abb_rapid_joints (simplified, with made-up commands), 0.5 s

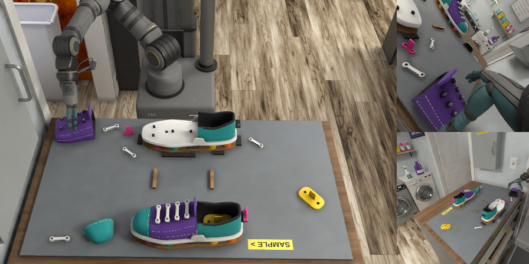R joints -51 -56 -74 114 -45 53 -24, 356 -263 944, 1 -10 -99, 99 14 0, 81, tips 12 -20 98, 18 99 98, 3 99 100. Torso joints 441. Base. Camera 1359 125 1997, -67 0 -75, -1 100 1
MoveAbsJ [-50.8,-56.3,-74.0,113.5,-44.7,53.0,-23.7], v10, fine, tool0;
g_MoveTo 80.6;
Set_thumb [12.5,-20.5,98.0];
Set_index [17.8,99.0,98.5];
Set_middle [3.4,99.5,99.7];
Set_torso [441.3];
Set_base [0.0,0.0,0.0];

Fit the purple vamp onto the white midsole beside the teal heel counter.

MoveAbsJ [-51.0,-58.1,-80.4,119.3,-50.1,45.6,-22.1], v150, fine, tool0;
Set_thumb [12.5,-16.5,100.0];
Set_index [17.8,93.0,101.5];
Set_middle [3.4,92.7,103.6];
